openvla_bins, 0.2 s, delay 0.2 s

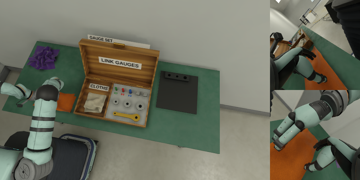R -578 22 1121, 0 36 93, -98 -18 7, 56, tips 13 5 104, 18 74 105, 3 74 105. L -595 101 1091, 0 37 93, -98 -18 7, 66, tips 13 0 104, 18 -78 106, 3 -79 105. Base. Camera 1107, 0 -36 -93

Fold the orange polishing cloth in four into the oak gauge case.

128 132 138 127 128 128 179 128 128 128 128 128 128 128 128 128 128 133 138 128 128 128 209 128 128 128 128 128 128 128 128 128 128 128 128
